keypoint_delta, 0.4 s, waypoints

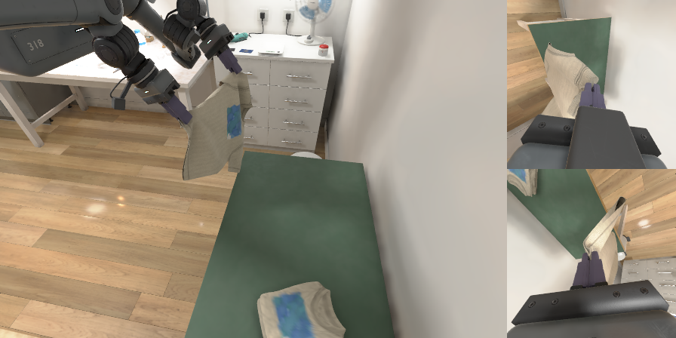R -181 361 578, 49 87 6, -77 40 51, 4. L -58 333 802, 58 76 -30, 68 -66 -33, 3. Base. Camera 715, -1 69 73, 100 1 0

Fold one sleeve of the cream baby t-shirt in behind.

R513501494496502501503499497 L513502493497502501503496498 B500500500
